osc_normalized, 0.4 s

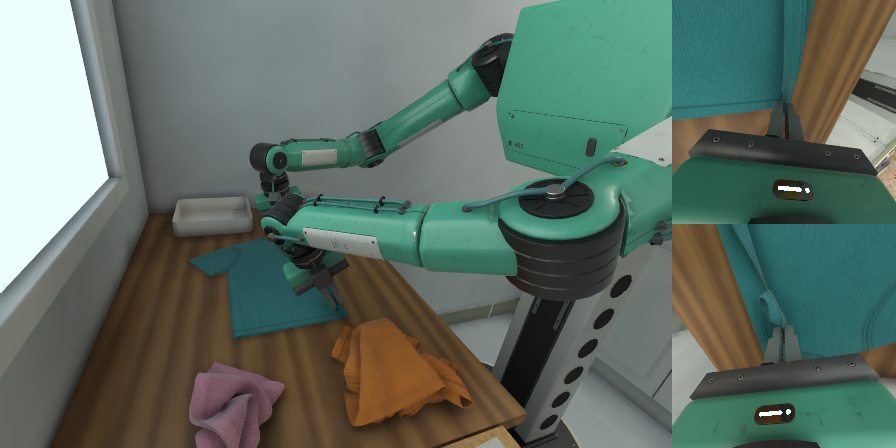R 585 -312 842, -21 -1 -98, 98 1 -21, 5. L 538 -45 821, -47 -1 -88, -88 -1 47, 5. Base. Camera 739 446 1227, -33 -85 -41, -94 33 8

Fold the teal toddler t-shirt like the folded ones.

[0.120, 0.001, -0.118, 0.003, 0.098, 0.000, 0.88, 0.030, -0.002, -0.050, -0.005, 0.125, 0.000, 0.89, 0.000, 0.000, 0.000]
